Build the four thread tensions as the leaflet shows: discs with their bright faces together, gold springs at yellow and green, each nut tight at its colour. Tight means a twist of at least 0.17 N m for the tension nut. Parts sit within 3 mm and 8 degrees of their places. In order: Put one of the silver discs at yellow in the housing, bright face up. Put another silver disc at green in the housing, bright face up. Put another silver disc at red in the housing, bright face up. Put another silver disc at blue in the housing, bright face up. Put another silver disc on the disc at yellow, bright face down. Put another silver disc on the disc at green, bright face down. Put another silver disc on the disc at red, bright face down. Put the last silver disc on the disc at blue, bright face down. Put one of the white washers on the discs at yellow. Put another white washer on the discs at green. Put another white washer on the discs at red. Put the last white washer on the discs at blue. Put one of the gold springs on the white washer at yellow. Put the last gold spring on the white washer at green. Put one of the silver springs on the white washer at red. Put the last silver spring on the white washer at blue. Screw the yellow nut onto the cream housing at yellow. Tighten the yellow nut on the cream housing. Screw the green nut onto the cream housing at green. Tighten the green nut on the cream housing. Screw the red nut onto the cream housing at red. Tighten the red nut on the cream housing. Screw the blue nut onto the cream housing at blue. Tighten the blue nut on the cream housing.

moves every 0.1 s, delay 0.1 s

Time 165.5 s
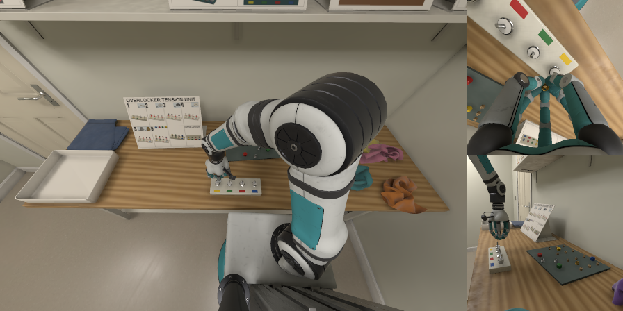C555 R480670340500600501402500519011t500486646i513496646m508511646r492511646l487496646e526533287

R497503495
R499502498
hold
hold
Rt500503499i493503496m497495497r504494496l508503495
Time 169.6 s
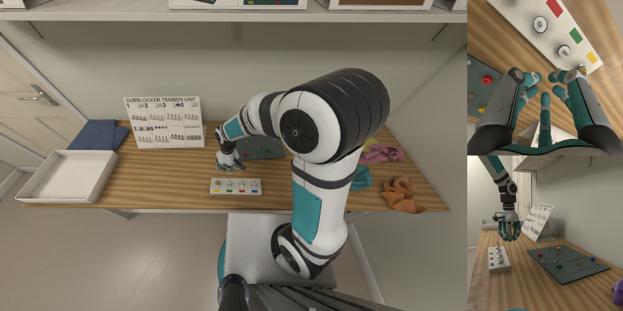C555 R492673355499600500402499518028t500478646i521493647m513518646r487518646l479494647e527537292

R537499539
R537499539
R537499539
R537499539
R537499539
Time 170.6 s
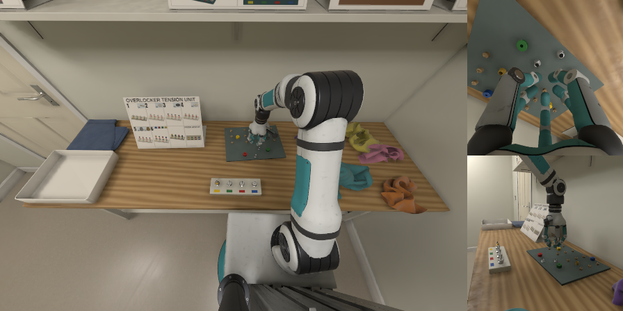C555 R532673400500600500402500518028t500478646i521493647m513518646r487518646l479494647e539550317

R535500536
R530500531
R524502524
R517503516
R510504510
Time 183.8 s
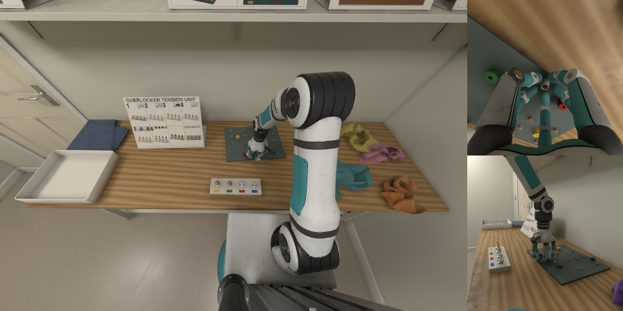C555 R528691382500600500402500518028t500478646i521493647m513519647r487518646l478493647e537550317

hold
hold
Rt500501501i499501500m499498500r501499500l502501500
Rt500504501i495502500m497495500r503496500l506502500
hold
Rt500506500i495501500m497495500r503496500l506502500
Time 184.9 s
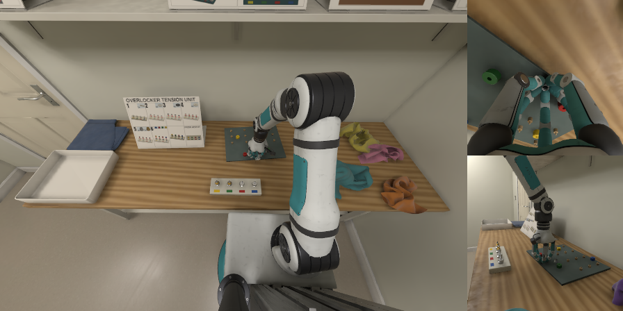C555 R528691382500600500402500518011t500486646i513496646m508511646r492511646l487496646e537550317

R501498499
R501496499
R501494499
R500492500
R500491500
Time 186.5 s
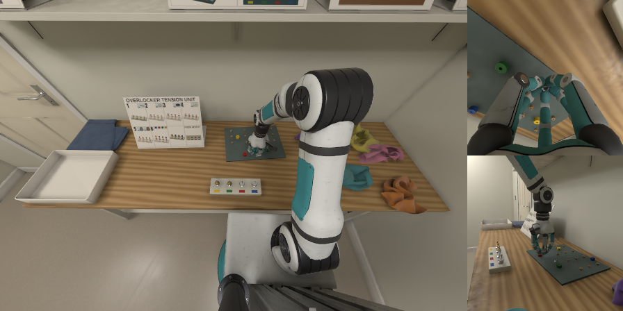C555 R527677380500600501402500518011t500486646i513496646m508511646r492511646l487496646e537542305

R484486465
R481494458
R480498453
R479499452
R479500452
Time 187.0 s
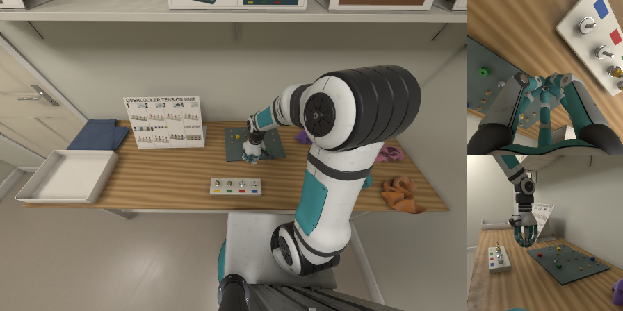C555 R517673358500600501402500518011t500486646i513496646m508511646r492511646l487496646e536535289

R480500454
R484501461
R487502469
R491503478
R495503486
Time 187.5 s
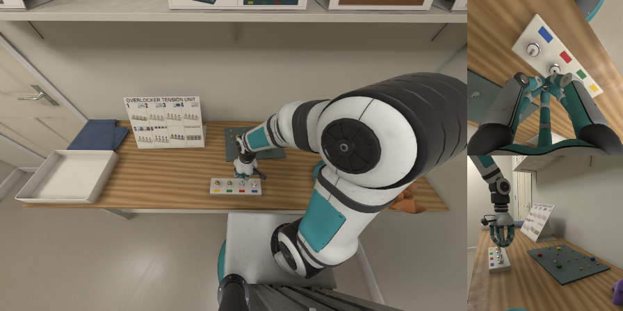C555 R511670340500600501402500519011t500486646i513496646m508511646r492511646l487496646e539529281

R498503493
R499502497
hold
R501500500
Rt500504498i493502496m497494497r504495497
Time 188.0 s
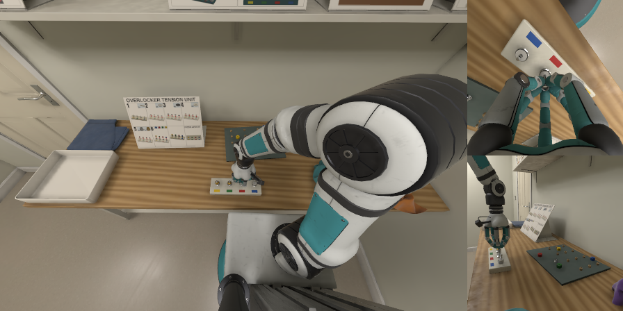C555 R510672337500600500402500519011t500486646i513496646m508511646r492511646l487496646e538529281

hold
hold
R501500499
R501501499
R501504500
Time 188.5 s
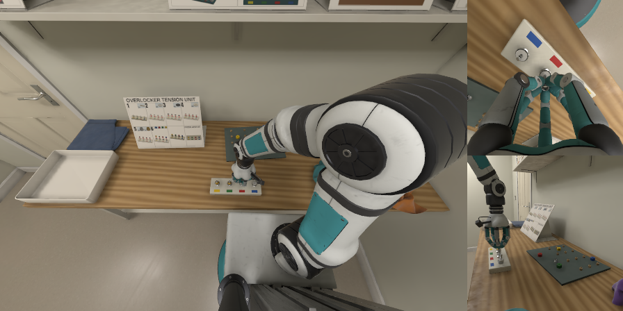C555 R510672337500600500402500519011t500486646i513496646m509511646r492511646l487496646e538529281

R501506500
R501508500
R501510499
R501510499
R501509499
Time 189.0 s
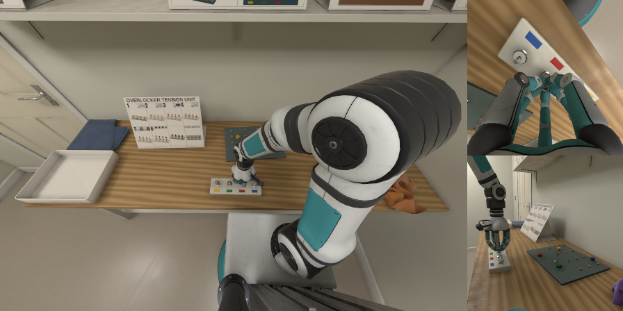C555 R510677337500600500402500519011t500486646i513496646m509511646r492511646l487496646e536530286

R501506499
R501503500t500503499i495502498m497496498r503496498l505501498
Rt500501499i498501499m499498499r501499499l502500499
Rt500499500i501500500m500501500r500501500l499500500
hold
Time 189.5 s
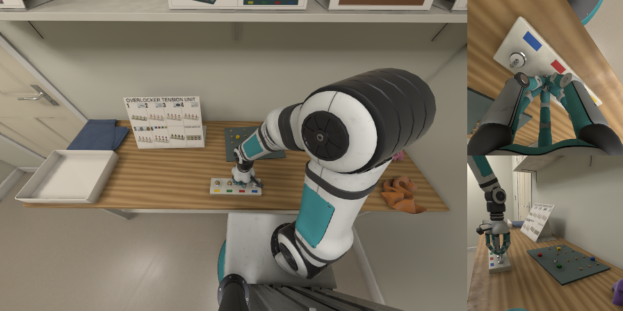C556 R510679337500600500402500519012t500486646i514496646m509511647r492511646l487495647e535531288

Rt500499500m501501500r499501500
Rt500499500i501500500l499500500
Rt500497500i503499500m502502500r498502500l497499500
Rt500494500i506498500m504505500r496505500l493498500
Rm503505500
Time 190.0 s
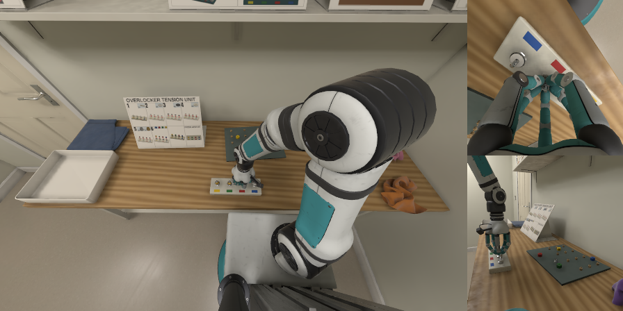C556 R510679337500600500402500519017t500483646i516495646m510513647r490513646l484495646e535531287

Rt500496500m502504500
hold
hold
Rr499501500
Ri501500500
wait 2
R501495499
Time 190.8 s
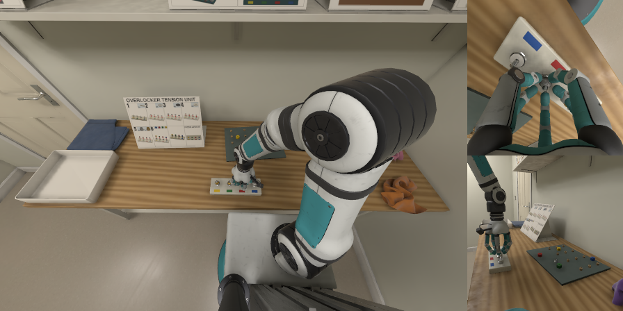C556 R510679337500600500402500519028t500478646i521493646m513518647r487518646l479493647e535531287

R501490499
R501484499500501500500
R501481501
R504483508500502500500
R509488517500503500500
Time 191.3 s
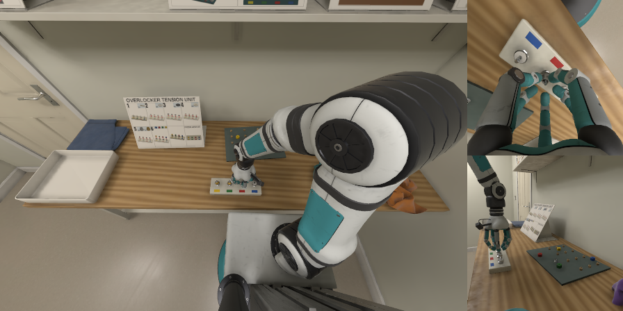C556 R510672338500600500402500520028t500478646i521493646m513518647r487518646l479493647e538529281

R514492528500503500500
R518496536500504500500
R520499542500505500500
R521499545500505500500
R522499546500505500500
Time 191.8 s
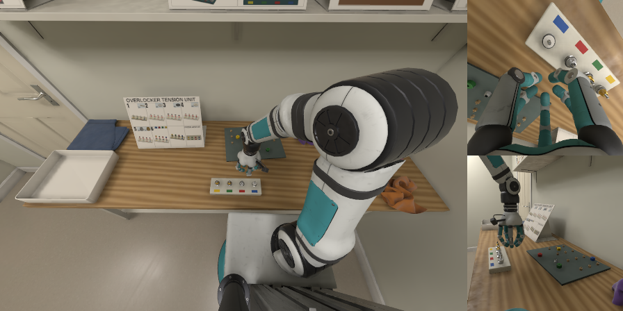C555 R519670357500600500404500528028t500478646i521493646m513518647r487518646l479493647e539532293

R523499545501505500500
R523500545501505499500
R522499545501505499500
R521499544501505500500
R520500541501505500500
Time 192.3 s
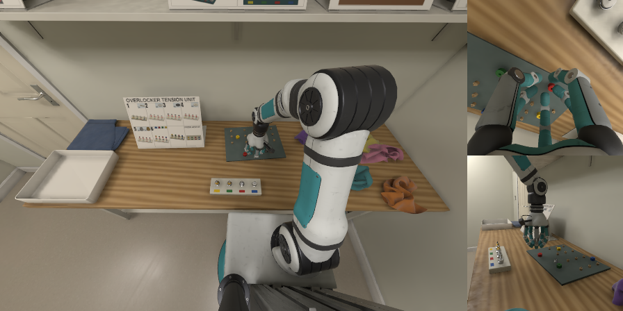C555 R527673380500600500407500536028t500478646i521493646m513518647r487518646l479493647e538543306

R517502534501504500500
R514502526501503500500
R510503517
R506504510500501499500
R503503504
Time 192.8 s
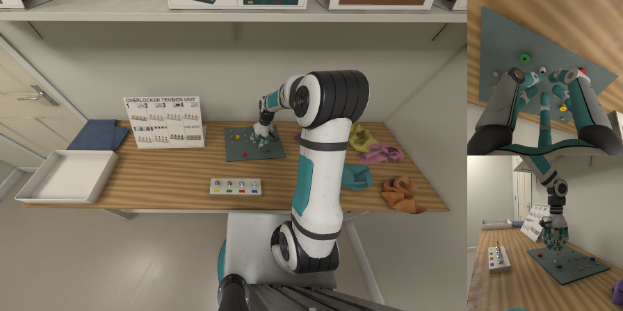C555 R534674395500600500409500541028t500478646i521493646m513518647r487518646l479493647e540549316

R501502501
hold
hold
hold
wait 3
R501503499
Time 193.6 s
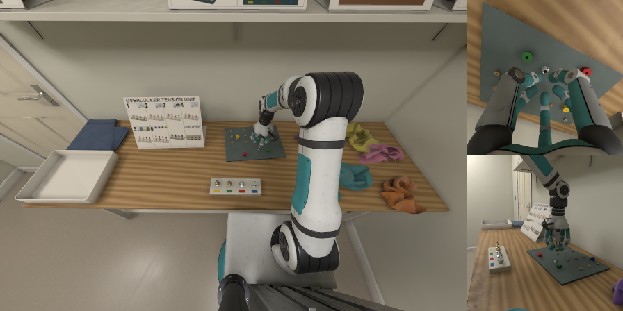C555 R534675396500600500409500542028t500478646i521493646m513518647r487518646l479493647e540549316

R501508498
R501515498
R501521499
R501524499
R501522500
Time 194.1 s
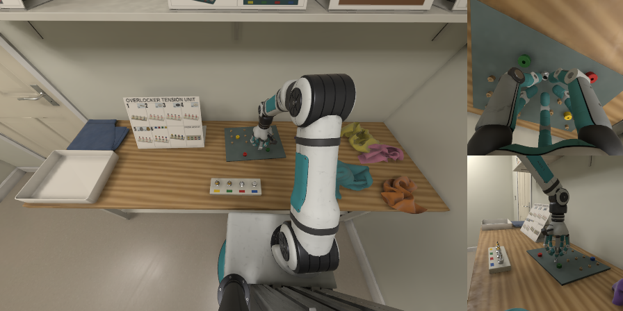C555 R534685396500600500409501541028t500478646i521493646m513518647r487518646l479493647e540553321

R501517499
R501512499
R501506499
R501502499
hold
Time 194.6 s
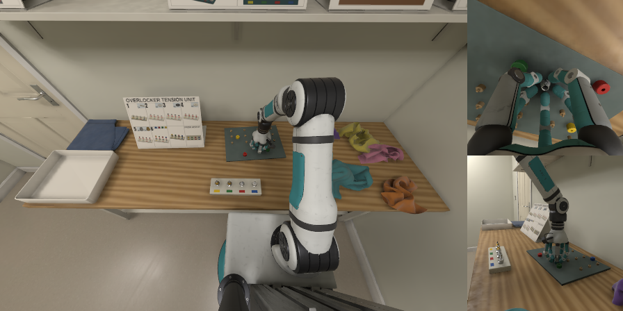C555 R534691396500600500409500542028t500478646i521493646m513518647r487518646l479493647e539556324

hold
Rt500501500i499500500m499499500r501499500l502500500
Rt500504500i496501500m497496500r503497500l505501500
Ri493502500r505494500
Rt500504500i496501500m497496500r503496500l505502500
Rt500504500i496501500m497496500r503496500l505502500
Rt500504500i496501500m497496500r502496500l504502500
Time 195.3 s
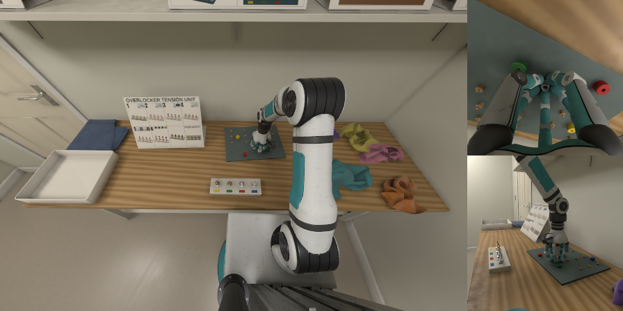C555 R534691396500600500409500542017t500483646i516495646m510513647r491513646l485495647e539556324

Ri498501500m499499499r501499500l501501499
Rt500502499i496501498m497496497r503496498l505502497
Rt500503498i495502496m496494496r504495496l507502496
R501498499t500504498i494502497m495494497r504494497l508502497
R501496499l507502497
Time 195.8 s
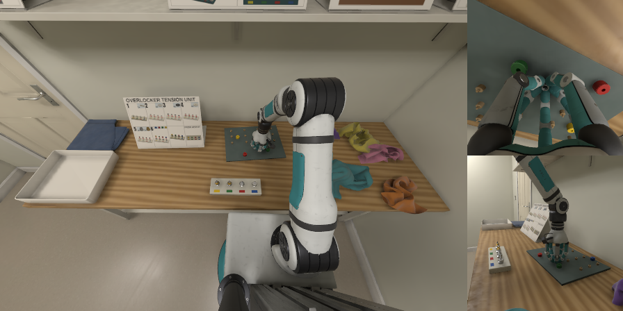C555 R534691396500600500409500542011t500486646i514496646m508511646r492511646l487496646e539556324

R501494499m496495497
R501492499i494502497r503495497
R501491499t500504498
R500492499
R500495499
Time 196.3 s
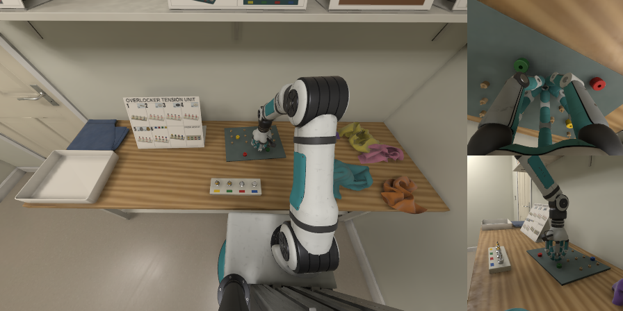C555 R534687396500600500409500542011t500486646i513495646m508511646r492510646l487496646e539555322

Rl507503496
hold
hold
R501494499
R501488499
R501480496
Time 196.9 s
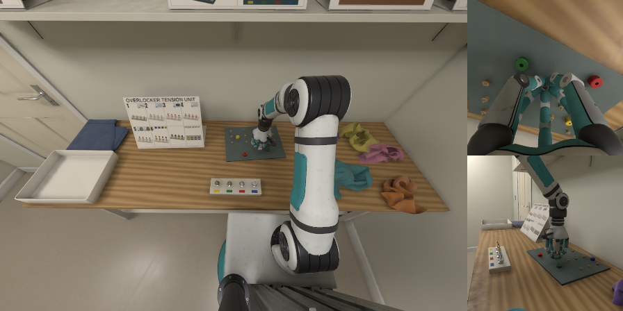C555 R534685396500600500409500542011t500486646i513495646m508511646r492511646l487496646e540553321

R500474492
R497472484
R495476474
R493485463
R492494455
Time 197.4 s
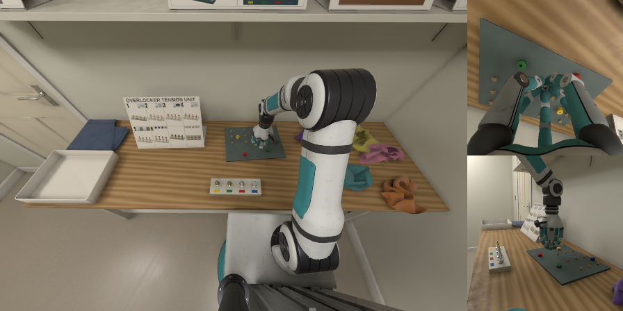C555 R532673385500600500409500541011t500486646i513495646m508511646r492510646l487496646e539543308

R491498450
R491499448
R491499448
R491499448
R491500449
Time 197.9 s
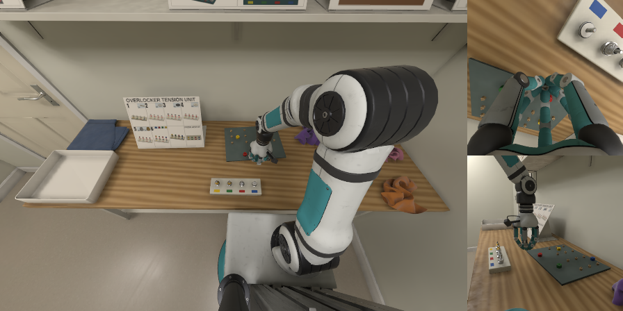C555 R527672357501600500409500542011t500486646i513495646m508511646r492510646l487496646e539535289

R491500451
R493501458m497494497l507502497
R495502467
R496503477
R498503486
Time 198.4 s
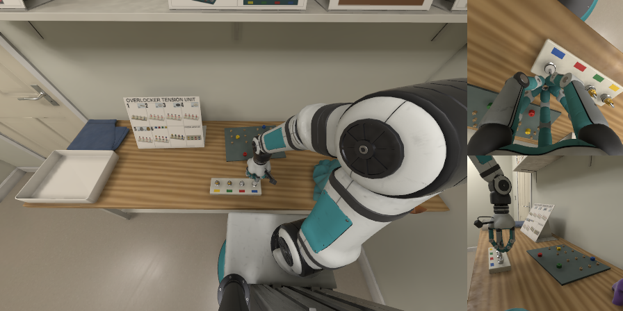C555 R526671339501600500409500543011t500486646i513495646m508510646r492510646l488496647e543528278

R500503493500500501500
R501502497
hold
hold
hold
hold
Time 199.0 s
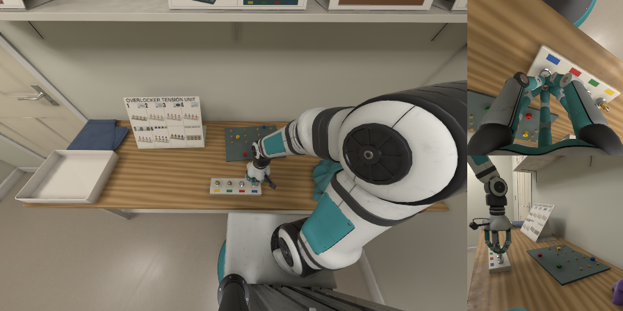C555 R526672337500600500409500543011t500486646i513495646m509510646r492510646l488496647e543528277

R501501500m496495497l508501496
R501502500
R501504499
R501506499
R501508499
R501510500
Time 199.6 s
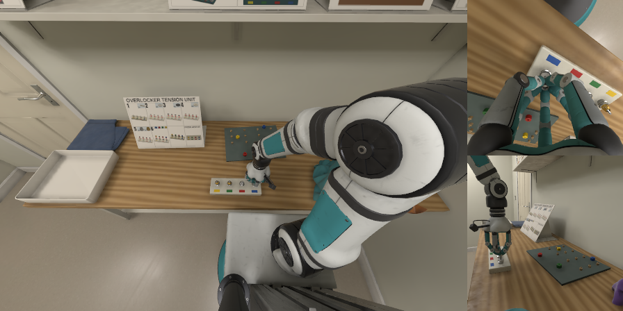C555 R526675337500600500409500543011t500486646i513495646m508510646r492510646l488495647e542529281

R501510500
R501509499
R501506499
R501503499i495501498m497496498r503497498l506502497
Rt500501499i498500499m499499499r501499499l502501499
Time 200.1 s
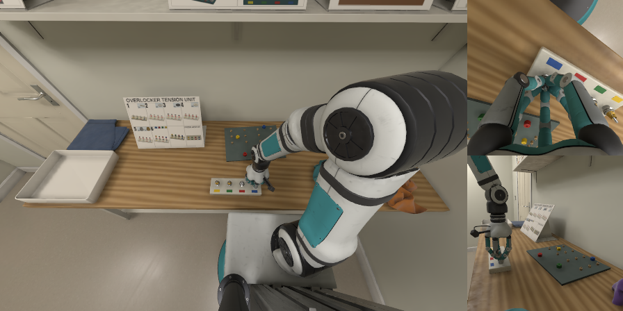C555 R522682335500600500409500542011t500486646i513495646m508510647r492510646l488495647e538533283

Rt500499500i501500500m500501500r499500500l499500500
Rr499500500
Rt500499500i501500500m500501500r499501500l499499500
Rt500499500m501501500l499499500
Rt500497500i503499500m502502500r498503500l497499500
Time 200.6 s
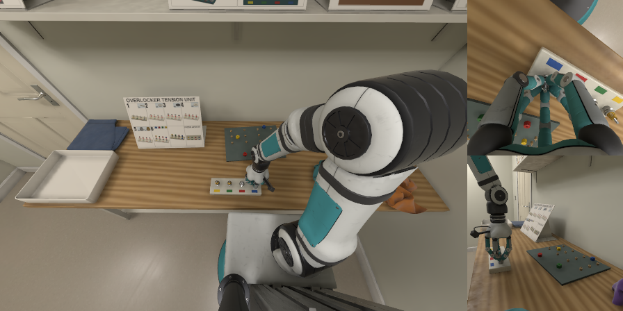C555 R526679337500600500409500543014t500484646i515495647m509512647r491511646l486495647e541530285

Rt500494500i506498500m504506500r496506500l492498500
hold
Rl495499500
hold
hold
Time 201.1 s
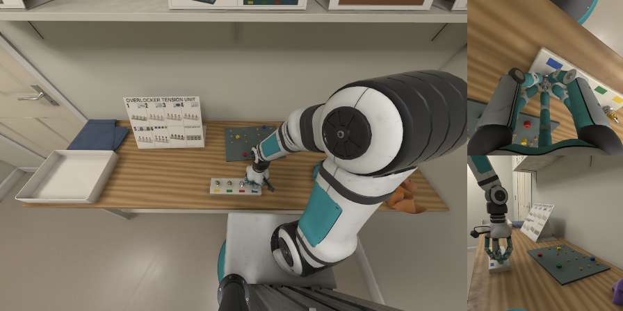C556 R526679337500600500409500543027t500478646i521493647m513518647r487517646l479493647e541530285

Rr499501500
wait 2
R501495500t500498500i502500500m501502499r499502500l498500499
R501490500
R501484499500498500500m501501500l499500500
R500480501500496500500
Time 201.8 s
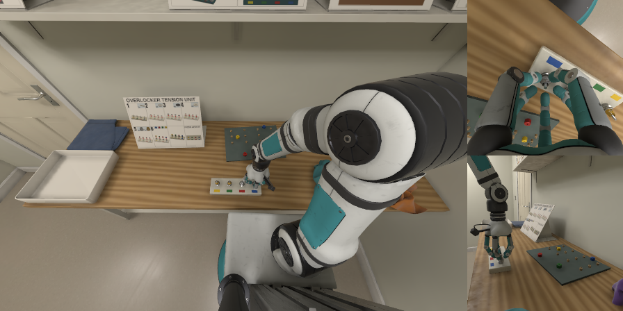C555 R522678335500600500409500540031t500476646i523493647m514519646r486519646l477493646e539532279

R498483511500492500500
R496488522500488500500
R493494534499485500500
R490497544500483500500
R489499549500480500500
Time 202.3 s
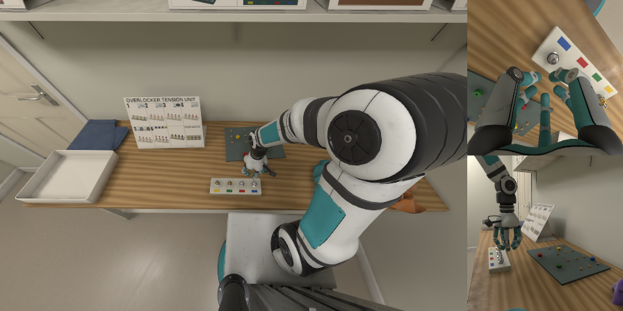C555 R522670352500600500402500519032t500476646i523493647m514519647r486520646l477493647e540530287

R489499550500478500500
R489499551501477500500
R488499552501476501500
R488499551501476501500
R489500551501476500500
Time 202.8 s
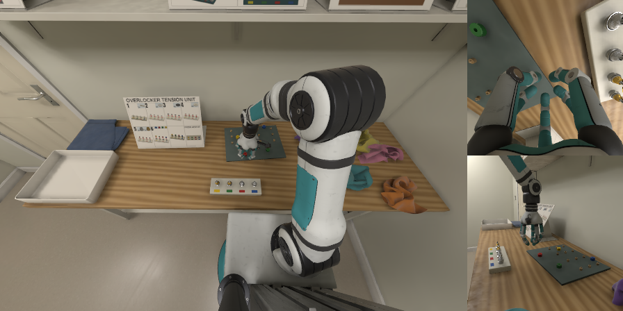C555 R511673378500600500404499473032t500476646i523493647m514519647r486520646l477493647e532542305

R489499551501477500500
R488499551501478500500
R489499550501479500500
R489500548501481500500
R491501541501484501500
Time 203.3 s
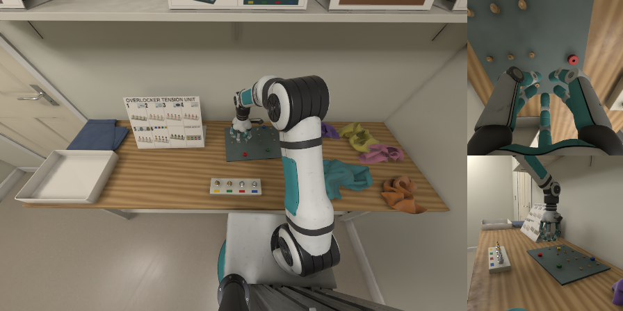C555 R505673406500600500423500437032t500476646i523493647m514519647r486520646l477493647e527557322

R493502532501487501500
R496503522501491500500
R497504513501495500500
R499503505
R500501501
